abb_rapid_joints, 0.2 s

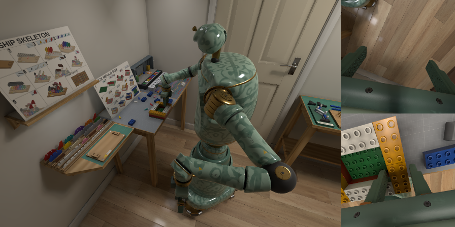R joints 34 55 -43 128 98 -122 -69, 370 -264 49, 2 0 -100, -25 -97 -1, 41. L joints -62 54 56 135 101 -102 45, 215 470 84, 0 0 -100, 0 100 0, 110. Torso joints 279. Base. Camera 227 824 792, 8 -79 -61, -100 -10 0
T_ROB_R: MoveAbsJ [34.0,54.8,-42.8,127.6,97.7,-121.9,-68.8], vmax, fine, tool0;
T_ROB_R: g_MoveTo 40.6;
T_ROB_L: MoveAbsJ [-61.9,54.1,55.9,134.7,100.7,-101.6,44.5], vmax, fine, tool0;
T_ROB_L: g_MoveTo 110.0;
Set_torso [279.4];
Set_base [0.0,0.0,0.0];

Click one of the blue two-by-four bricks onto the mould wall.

T_ROB_R: MoveAbsJ [37.5,59.5,-42.2,130.3,105.3,-123.4,-67.2], vmax, fine, tool0;
T_ROB_R: g_MoveTo 77.6;
T_ROB_L: MoveAbsJ [-61.9,54.0,55.8,134.8,100.7,-101.6,44.5], vmax, fine, tool0;
Set_base [0.1,-0.1,0.0];
